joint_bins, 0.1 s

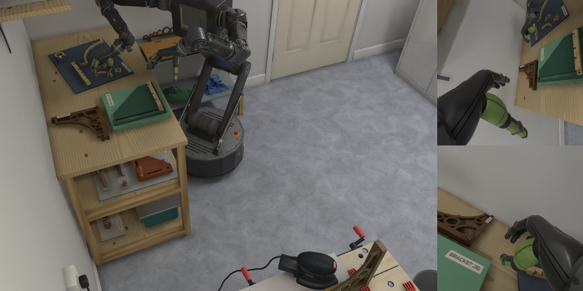R joints 103 53 -120 121 24 -79 121, 542 -266 139, 43 -4 -90, 77 -51 39, 31, tips 15 24 125, 24 70 126, 6 69 126, -10 40 66, -21 39 60. L joints 91 34 -48 60 100 -88 -66, 612 195 361, 40 -13 -91, -1 99 -14, 96, tips 15 12 123, 21 -106 124, 4 -106 125, -13 -107 122, -28 -104 102. Torso joints 383. Base. Camera 1728 1132 1370, -61 -36 -71, -52 86 0

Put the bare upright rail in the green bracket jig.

130 141 124 126 122 139 116 84 128 128 128 128 128 128 128 128 128 128 128 128 128 128 128 128 128 128 128 128 128 128 255 128 128 128 128 128 128 128 128 128 128 128 128 128 128 128 128 128 128 128
